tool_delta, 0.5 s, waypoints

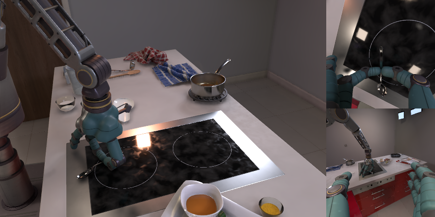R -851 253 599, 99 13 -7, -8 7 -99, 202, tips 0 -119 232, 37 116 235, 0 116 235, -37 116 235. L -236 627 753, -8 99 8, 70 11 -70, 0, tips 0 17 207, 37 -151 218, 0 -11 209, -37 -145 221. Camera 633, -3 49 87, 100 6 0

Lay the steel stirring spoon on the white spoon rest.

R500500500500500500500 L501495477500500500499t500498499i500503502m500503499r500503502
